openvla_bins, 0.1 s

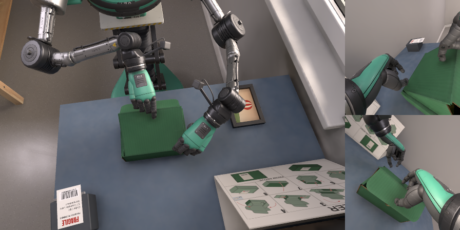R -71 -22 722, 6 61 79, 26 75 -60, 33, tips 15 14 125, 15 80 125, 6 44 74, -10 40 66, -21 39 59. L 18 94 699, -43 42 80, 51 -61 60, 9, tips 15 -30 124, 15 -64 125, 7 -43 74, -10 -40 66, -21 -39 60. Base. Camera 1626, 0 -40 -92

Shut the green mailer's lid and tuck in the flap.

128 128 128 128 128 128 87 128 128 128 128 128 128 128 128 128 128 128 128 128 128 128 122 132 131 126 131 134 24 128 128 128 128 128 128 128 128 128 128 128 128 128 128 128 128 128 128
